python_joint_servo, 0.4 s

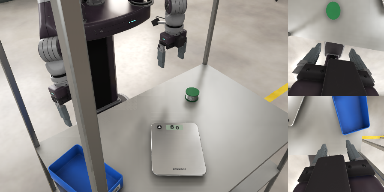R joints 29 38 14 81 16 35 -50, 528 -408 135, 26 4 -96, 14 -99 0, 64. L joints -21 34 11 91 0 44 21, 472 31 144, 0 0 -100, 0 -100 0, 94. Torso joints 674. Camera 1137 -617 744, -60 46 -65, 61 80 1
right.servo_j([0.509, 0.666, 0.244, 1.417, 0.285, 0.614, -0.867])
right.gripper.move(0.064)
left.servo_j([-0.365, 0.589, 0.193, 1.584, -0.001, 0.775, 0.365])
left.gripper.move(0.094)
torso.move(0.674)

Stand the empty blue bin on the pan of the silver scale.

right.servo_j([0.510, 0.920, 0.209, 1.098, 0.589, 0.614, -1.184])
right.gripper.move(0.053)
